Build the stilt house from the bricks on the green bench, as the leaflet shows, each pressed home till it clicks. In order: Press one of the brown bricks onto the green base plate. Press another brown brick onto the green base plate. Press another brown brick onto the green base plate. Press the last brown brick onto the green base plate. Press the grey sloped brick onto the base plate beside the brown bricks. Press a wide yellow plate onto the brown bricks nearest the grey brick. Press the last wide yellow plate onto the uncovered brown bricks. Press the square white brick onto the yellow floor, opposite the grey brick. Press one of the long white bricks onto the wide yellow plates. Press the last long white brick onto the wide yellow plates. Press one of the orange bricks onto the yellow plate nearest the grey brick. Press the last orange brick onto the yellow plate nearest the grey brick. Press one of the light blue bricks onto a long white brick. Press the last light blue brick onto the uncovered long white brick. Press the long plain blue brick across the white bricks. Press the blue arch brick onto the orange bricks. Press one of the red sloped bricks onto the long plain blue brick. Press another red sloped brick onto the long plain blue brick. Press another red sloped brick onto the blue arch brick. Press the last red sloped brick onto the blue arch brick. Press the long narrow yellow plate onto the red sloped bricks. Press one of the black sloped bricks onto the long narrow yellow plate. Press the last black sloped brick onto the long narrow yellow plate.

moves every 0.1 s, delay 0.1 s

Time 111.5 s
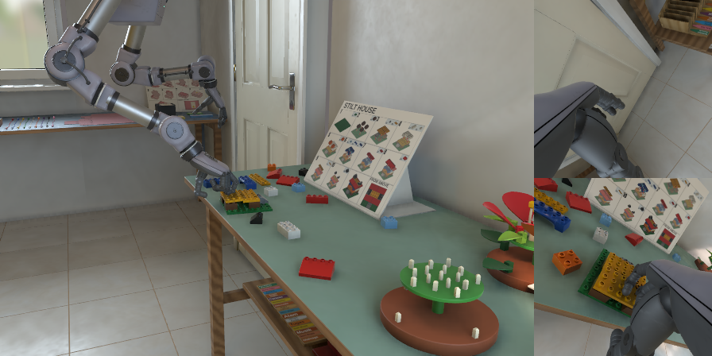C515 R464600564501600500599499511031t515515609i524579609m505543574r489540566l473538560e371510562 L439570746451585520413452487096t515512623i526395624m505394625r484394622l461399604e363521720

R493514501i500499503
R493515501
R492514501
R491514501i500500505
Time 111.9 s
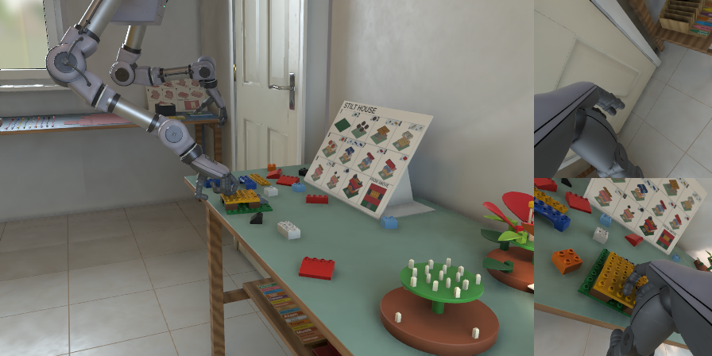C515 R465601564503600501599497511030t515515609i524577607m505543574r489540566l473538560e371511563 L439570746451585520413453487096t515512623i526395624m505394625r484394622l461399604e363521720

R490512501i500501506
R491507500i500501507
R492502500i500502507
R493496499i500502506
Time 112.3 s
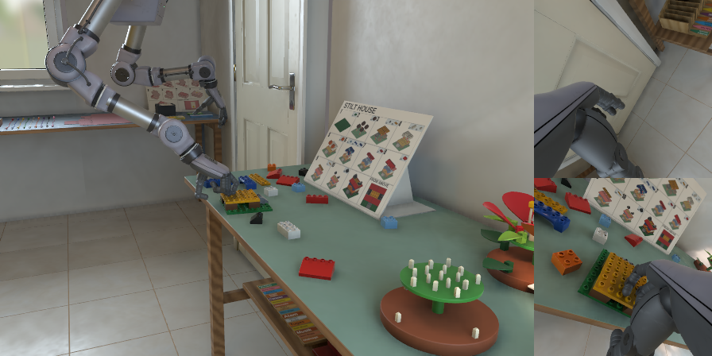C515 R465600564503600501599497511031t515515609i524578610m505543574r489540566l473538560e370510562 L439570746451585520413453487096t515512623i526395624m505394625r484394622l461399604e363521720

R495493499
R498494500
Ri500498500
Ri500499497
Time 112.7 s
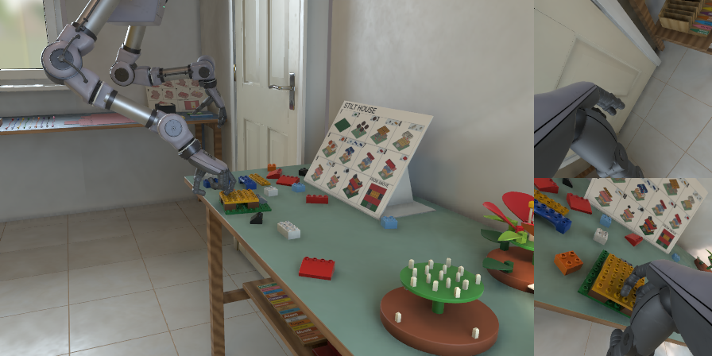C515 R463598564500600500599500511031t515515609i524579614m505543574r489540566l473538560e370509560 L439570746451585520413452487096t515512623i526395624m505394625r484394622l461399604e363521720

Ri500499496
R500499500
R500495500
R500491500
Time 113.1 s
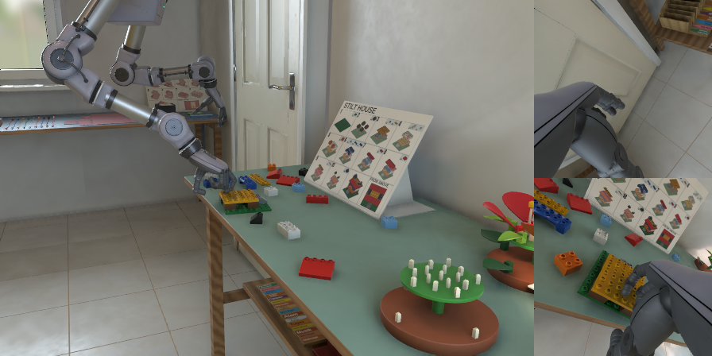C515 R463597564500600500599500511030t515515609i524578610m505543574r489540566l473538560e369508560 L439570747451585520413452486096t515512623i526395624m505394625r484394622l461399604e363521720

R500489499
R500489500
R500493500
hold
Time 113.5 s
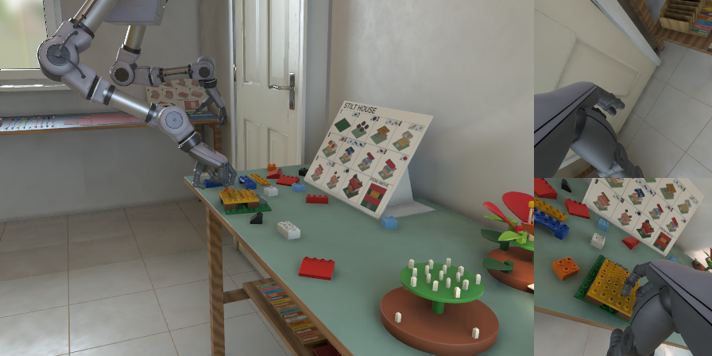C515 R463593564500600500599500511030t515515609i524578610m505543574r489540566l473538560e368506557 L439570746451585520413452487096t515512623i526395624m505394625r484394622l461399604e363521720

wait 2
Rt500499501i500501502m500500501
Rt500496507i500507509m500501512
Rt500487513i501517514m500511532
Rt500478512i502521511m500539546
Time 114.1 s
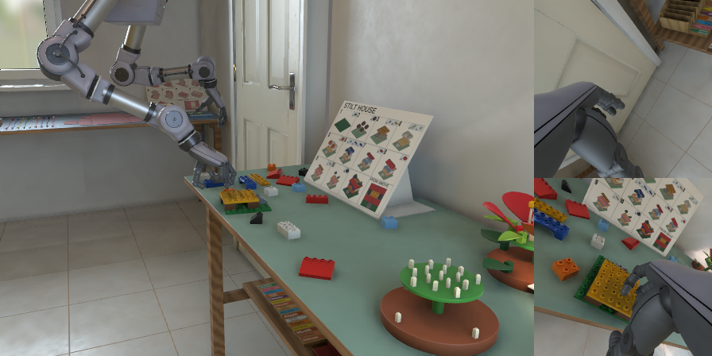C515 R463593564500600500599500511041t515510617i524587621m505544589r489540566l473538560e368506557 L439570747451585520413452486096t515512623i526395624m505394625r484394622l461399604e363521720

Rt500479506i501517504m500559536
Ri501507500m500544517
Ri500504499m500525502
Rt500497500m500511500
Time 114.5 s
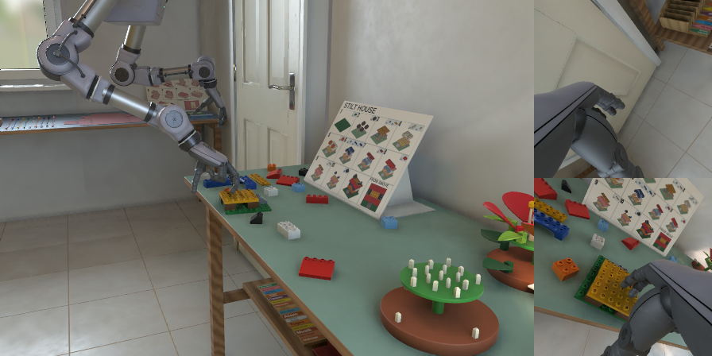C515 R463593564500600500599500511096t515489623i526604624m505599625r489540566l473538560e368506557 L439570746451585520413452486096t515512623i526395624m505394625r484394622l461399604e363521720

Ri500502500
R502500502t500508501i499493501m500494500
R508500505500499500500t500512501i499488501m500488500
R517499510500497500500t500511501i499487501m500488500
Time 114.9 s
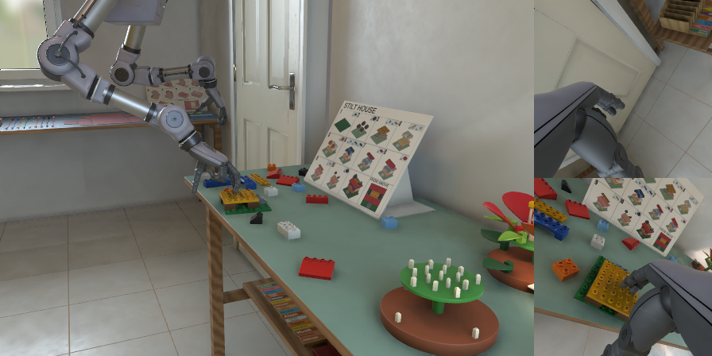C515 R465593565500600500599500512088t515495624i525598625m505598625r489540566l473538560e369507558 L439570746451585520413452486096t515512623i526395624m505394625r484394622l461399604e363521720

R527498516500494500500t500509500i499490500m500491500
R534497521500492500500t500509500i499490500m500491500
R539497524500490500500t500511500i499489500m500490500
R542497526500488500500t500511500i499489500m500489500
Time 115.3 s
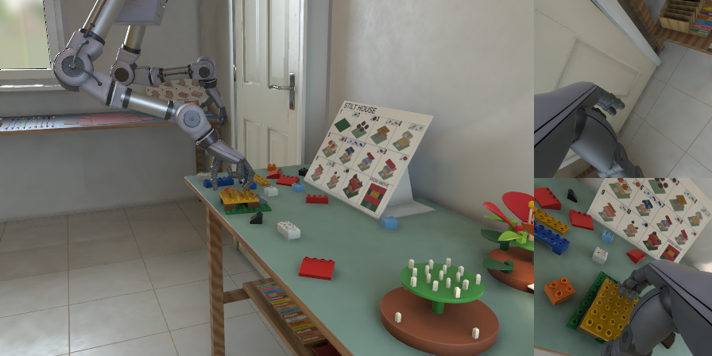C515 R479592573500600500597500523063t515507624i524584625m505586625r489540566l473538560e379516564 L439570747451585520413452486096t515512623i526395624m505394625r484394622l461399604e363521720

R543496527500487500500t500510500i500495500m500495500
R541496525500488500500t500504500i500496500m500495500
R537497523501490500500t500503500m500496500
R530498519501493500500t500501500m500498500
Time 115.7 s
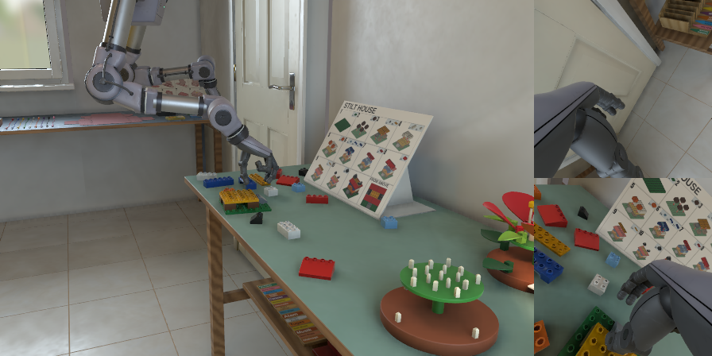C515 R496591583500600500592500539047t515515624i523577626m505578625r489540566l473538560e396524572 L439570747451585520413453486096t515512623i526395624m505394625r484394622l461399604e363521720

R524498515500495500500t500499500
R516498510500497500500t500501500i500499500m500499500
Rt500506499i500497499m500497499r500500499l500500499
Rt500502500i500499500m500499500r500500501l500499500
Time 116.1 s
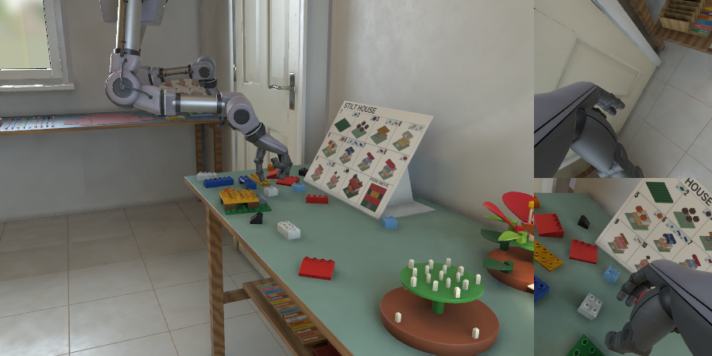C515 R504590587500600500590500544044t515517624i523576625m505576625r489540566l473538560e404527577 L439570747451585520413452486096t515512623i526395624m505394625r484394622l461399604e363521720

Ri500501500
Rr500500501
R500502503
R500505508
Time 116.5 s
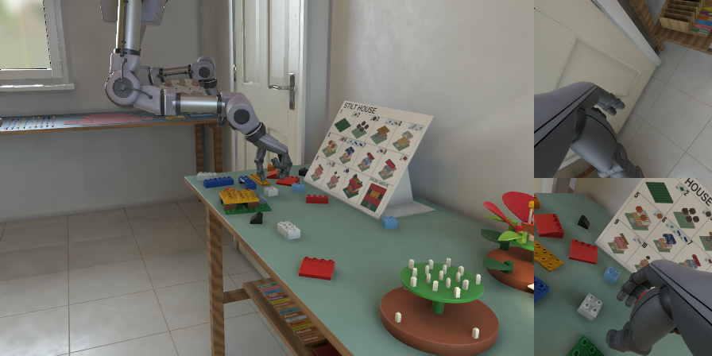C515 R503590588500600500590500544044t515518624i523577625m505576625r489540567l473537560e403527577 L439570746451585520413452487096t515512623i526395624m505394625r484394622l461399604e363521720

R499509514
R498513519
R498516520
R499517515
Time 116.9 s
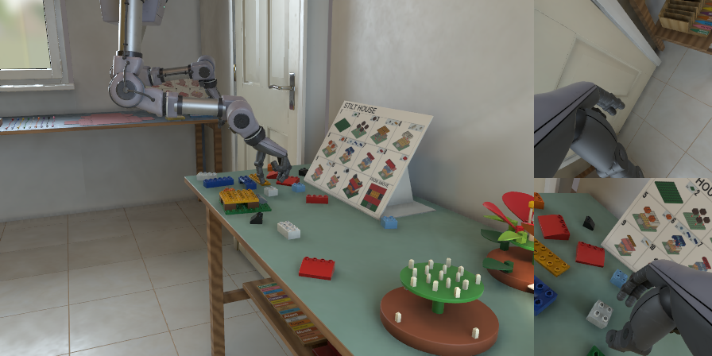C515 R503596595500600500590500544044t515518624i523577625m505576625r489540567l473537560e404528585 L439570747451585520413452486096t515512623i526395624m505394625r484394622l461399604e363521720

R499517508
R500517502
R500514501
R500507500
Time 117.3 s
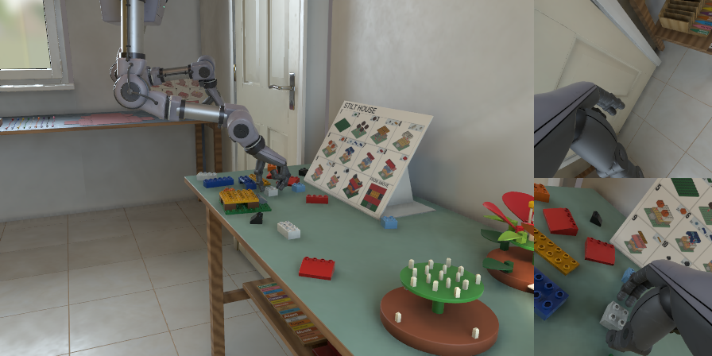C515 R503602597500600500590500544044t515518624i523577625m505576625r489540567l473537560e406529588 L439570746451585520413452486096t515512623i526395624m505394625r484394622l461399604e363521720

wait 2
R500500500
Rt500503500i500497500m500497500
R501500501t500505500i500495500m500495500
Rt500505500m500495500
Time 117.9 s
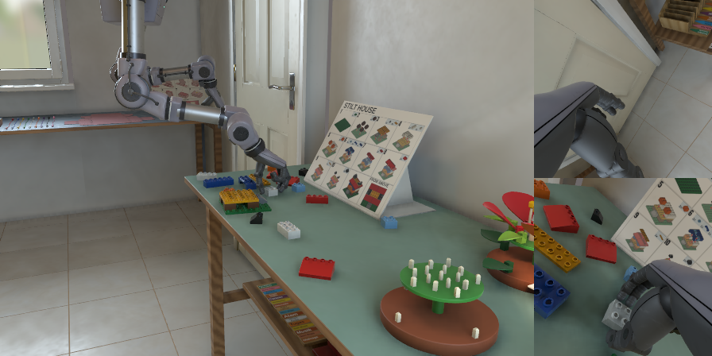C515 R503603597500600500590500544041t515519624i523575625m505575625r489540567l473537560e406529588 L439570747451585520413452486096t515512623i526395624m505394625r484394622l461399604e363521720

Rt500504500i500495500m500495500
Rt500504500i500495500m500495500
Rt500504500i500495500m500495500
Rt500501500i500495500m500495500
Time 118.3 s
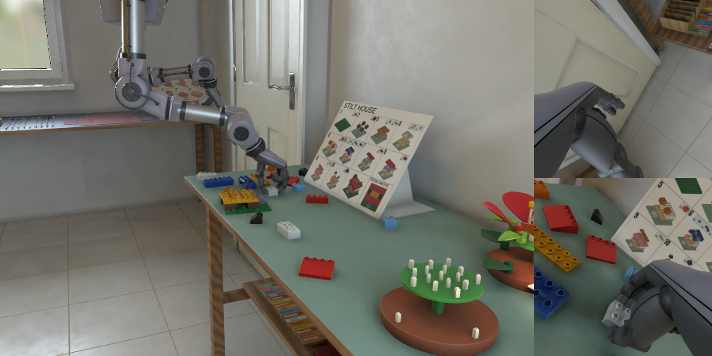C515 R503603597500600500590500544030t515524624i522569625m505569625r489540567l473537560e406529589 L439570746451585520413452486096t515512623i526395624m505394625r484394622l461399604e363521720

R500499500t500504499i500498499m500498499
R500496500t502520494i499492497m500492496r500500497l500501498
R500490500t504535487i499486495m500486493l500500497
R499483498t504539484i499482494m500483492r500500497
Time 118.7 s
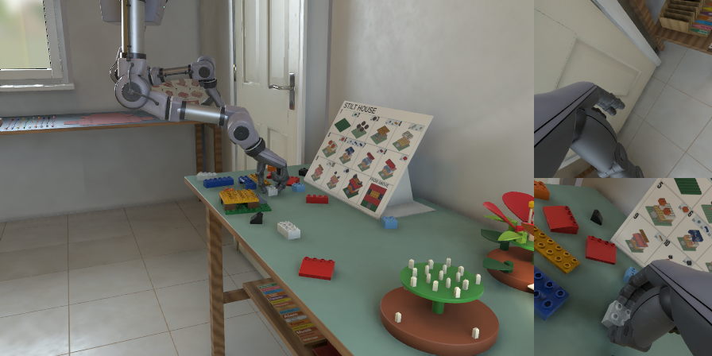C515 R503602597500600500590500544027t515525624i522567625m505567625r489540565l473538559e405529588 L439570747451585520413452486096t515512623i526395624m505394625r484394622l461399604e363521720

R496479495500501500500t504537484r500500497l500500498
R490478490500502500500i498481494m500482492r500500497l500500498
R481480481500504500500r500500497l500500498
R472486471500506501500r500500497l500500498
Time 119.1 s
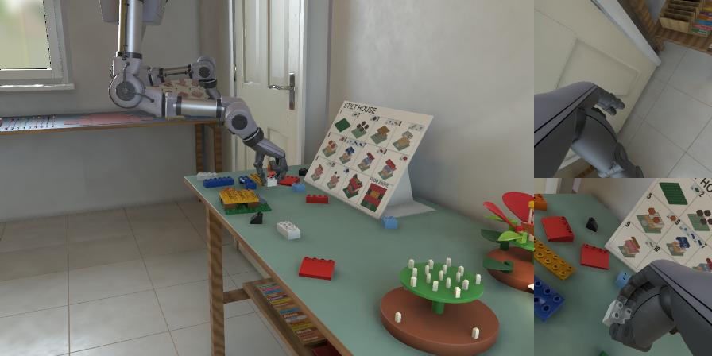C515 R500593594500600500591500542025t514527624i522567625m505567625r489540561l473537556e398527583 L439570747451585520413452486096t515512623i526395624m505394625r484394622l461399604e363521720

R464490464501508500500
R462494462501508500500r500501497l500501498
R461497461501508500500
R465499464501508500500
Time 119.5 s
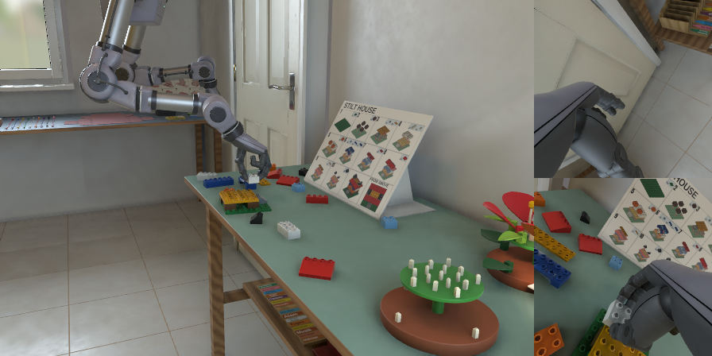C515 R485589580500600501595500532025t514527624i522567625m505567625r488541558l473538553e383518565 L438570746451585520413452487096t515512623i526395624m505394625r484394622l461399604e363521720

R470500469500506500500r500501499l500501498
R477503477500504500500
R487507487
R494509494
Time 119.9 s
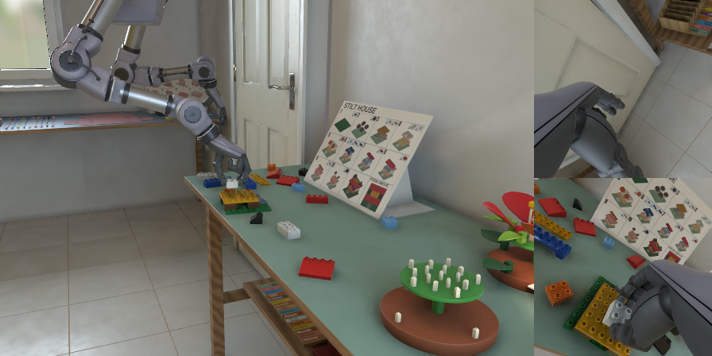C515 R473589568500600502597499524025t514527624i522567625m505567625r488542556l473539551e375509555 L439570746451585520413452487096t515512623i526395624m505394625r484394622l461399604e363521720

R498506498r500501499l500501500
hold
hold
hold
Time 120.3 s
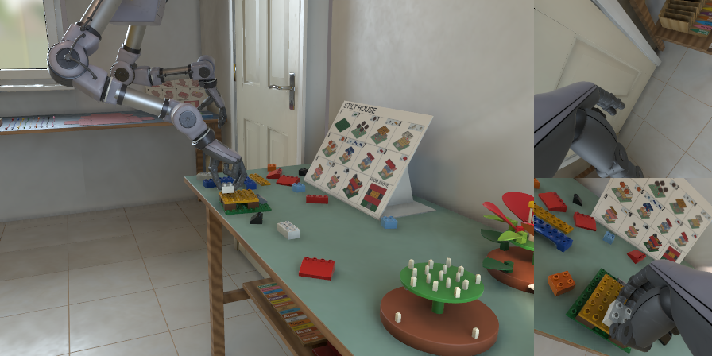C515 R472591567500600502597499524025t514527624i522567625m505567625r488543555l472540551e375509555 L439570746451585520413452487096t515512623i526395624m505394625r484394622l461399604e363521720

R499503501499500500500
R499507501
R499506501
R501504500
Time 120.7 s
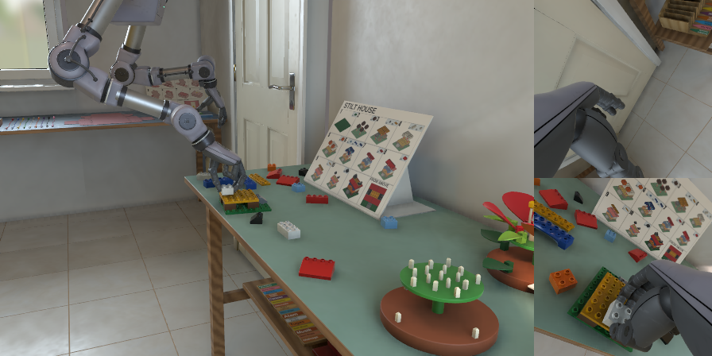C515 R472593567500600501597499524025t514527624i522567625m505567625r488543555l472540551e375510557 L439570747451585520413452486096t515512623i526395624m505394625r484394622l461399604e363521720

R501503499
R501503500
R500505500
R499506501t506536484
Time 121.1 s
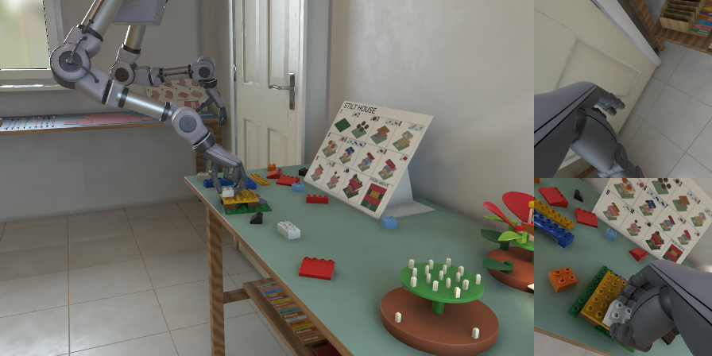C515 R472595567500600501597499524025t514527624i522567625m505567625r488543555l472540551e376511558 L439570746451585520413452487096t515512623i526395624m505394625r484394622l461399604e363521720

R498508501
R498509501
R498508501
hold
hold
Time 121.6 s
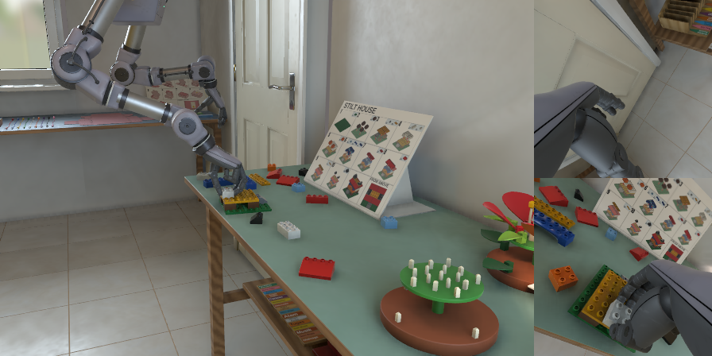C515 R472595567501600501597499524025t514526624i522566625m505566624r488543555l472540551e376511559 L439570746451585520413452487096t515512623i526395624m505394625r484394622l461399604e363521720

R499504501t502520494i499491497m500491497
R499500500t500501500i500500501m500499500
R500500500t500499500i500501500m500501500
hold
Rt500500499i500500499
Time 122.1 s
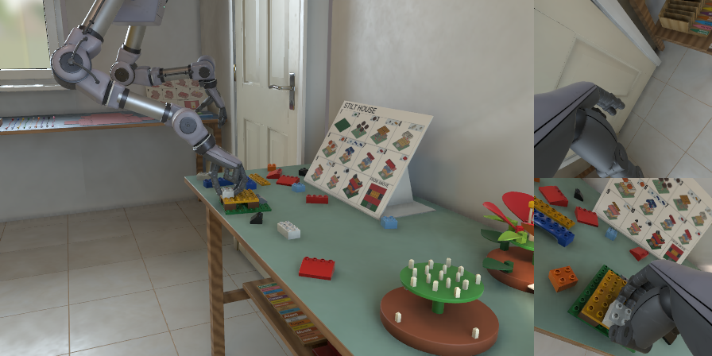C515 R472595567500600501597499524030t514524624i522568625m505568625r488543555l472540551e376511558 L439570746451585520413452486096t515512623i526395624m505394625r484394622l461399604e363521720

Ri500501500m500501500
Rt500496500i500505500m500505500r500500501
Rt501493500i501509500m500508500r500498505l500499504
Rt501494501i501510500r500497506l501498505
R500494500t501498501i500505501m500502501r500498507l501498506
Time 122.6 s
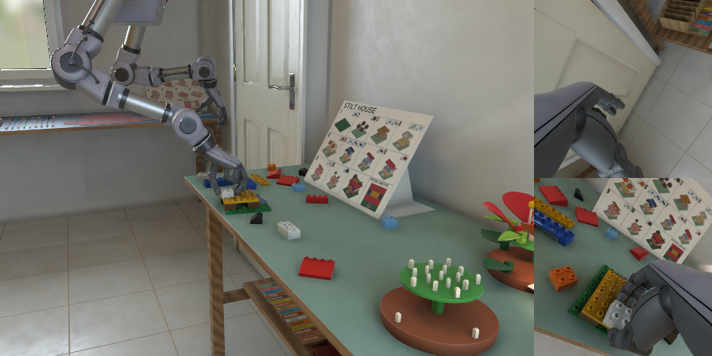C515 R472595567500600501597499524043t515518624i523577625m505575625r488541560l473539554e376511558 L439570747451585520413452486096t515512623i526395624m505394625r484394622l461399604e363521720

R500486500t500499501m500501501r500499506l500499504
R502483496500502500500t500496500i500502500m500504500l500500503
R505487491500505500500t500493500i501506500m500508500
R509492486499508500500t500490500i501509500m500510500
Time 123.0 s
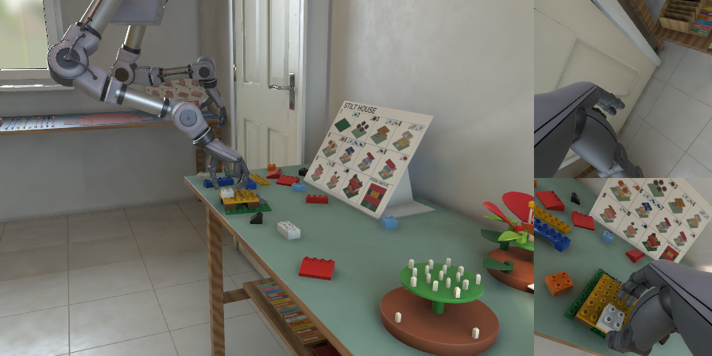C515 R473589565500600501598499521051t515514624i524581625m505580625r489540565l473538559e375508554 L439570746451585520413452487096t515512623i526395624m505394625r484394622l461399604e363521720

R512496481500512500500t500489500i501511500m500511500
R515498478500515500500t500490500i501509500m500509500
R515499477499517500500i500505500
R515500478499519500500
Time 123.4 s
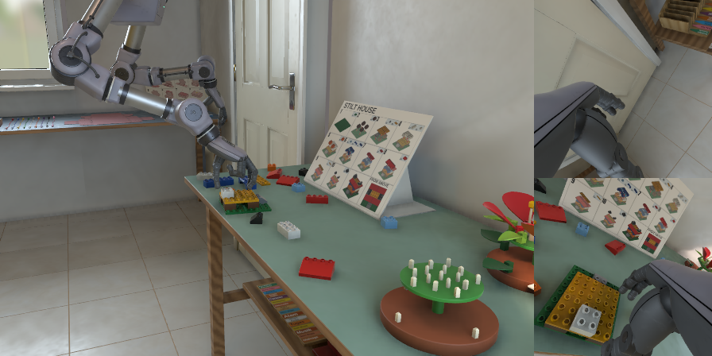C515 R478588556500600500600500500075t515502624i525592626m505592625r489540566l473538559e379509551 L439570746451585520413452487096t515512623i526395624m505394625r484394622l461399604e363521720

R514500479500519499500
R513501480500519500500
R513501480499519500500
R512501482499518500500
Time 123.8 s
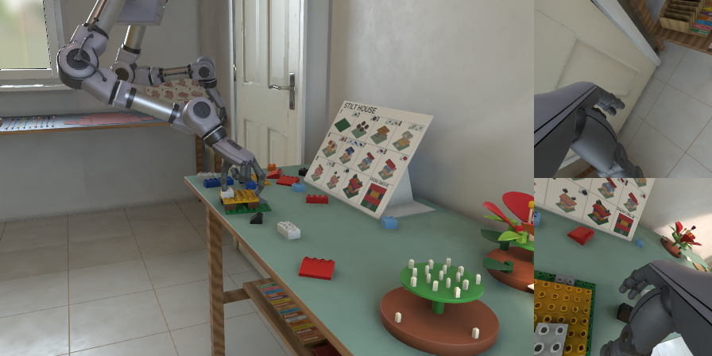C515 R484588548500600500596500472076t515501624i525592626m505592625r489540566l473538559e384511552 L439570746451585520413452487096t515512623i526395624m505394625r484394622l461399604e363521720

R512501482500518500500
R511501482500519500500
R512501481499519500500
R512501482499518500500
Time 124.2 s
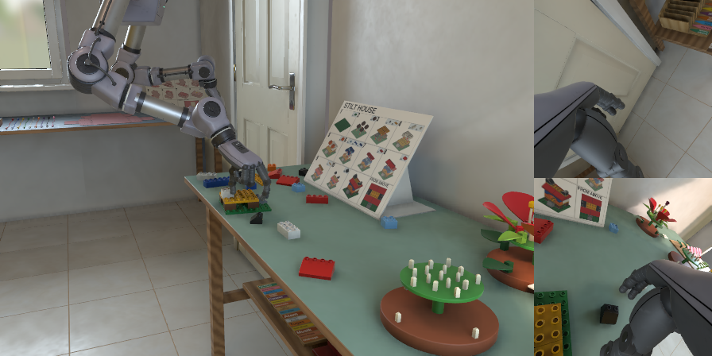C515 R489589539500600500585500447076t515501624i525592626m505592625r489540566l473538559e390514553 L439570746451585520413452487096t515512623i526395624m505394625r484394622l461399604e363521720

R512501482499518500500
R513501481500519500500
R513501480500519500500
R514501479499518500500
